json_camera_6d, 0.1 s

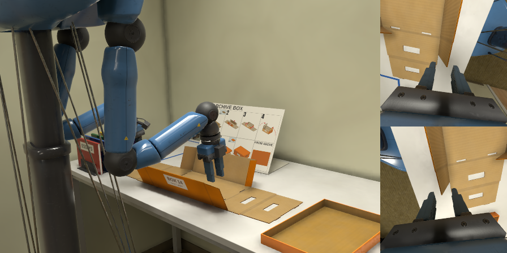R 86 167 1396, 14 94 31, 69 -32 65, 38. L -225 113 1700, 14 94 30, -70 31 -64, 38. Base. Camera 617, -5 -97 -22
{"right": {"position": [0.086, 0.167, 1.396], "rotation": [-0.713, -0.117, 0.691, 0.687, -0.316, 0.655], "gripper": 0.038}, "left": {"position": [-0.225, 0.113, 1.700], "rotation": [0.697, 0.119, -0.707, -0.702, 0.312, -0.640], "gripper": 0.038}, "base": [0.000, 0.000, 0.000]}

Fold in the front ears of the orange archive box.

{"right": {"position": [0.088, 0.167, 1.397], "rotation": [-0.711, -0.116, 0.694, 0.689, -0.311, 0.654], "gripper": 0.038}, "left": {"position": [-0.224, 0.114, 1.700], "rotation": [0.704, 0.118, -0.700, -0.696, 0.309, -0.648], "gripper": 0.038}, "base": [0.000, 0.000, 0.000]}
